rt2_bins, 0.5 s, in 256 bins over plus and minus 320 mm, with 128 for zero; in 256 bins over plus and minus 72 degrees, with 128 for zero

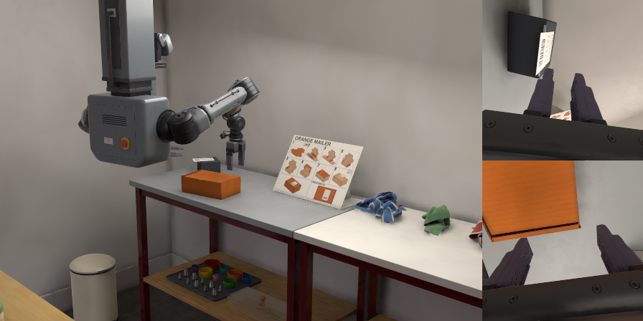R 560 -117 143, 4 4 -100, 100 2 4, 86. L 704 358 129, 81 -57 -14, 11 -8 99, 26. Base. Camera -1683 -1735 790, 80 56 -22, 58 -82 0

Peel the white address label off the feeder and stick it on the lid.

0 128 128 128 128 128 128 187 146 116 110 128 128 127 185 128 128 128
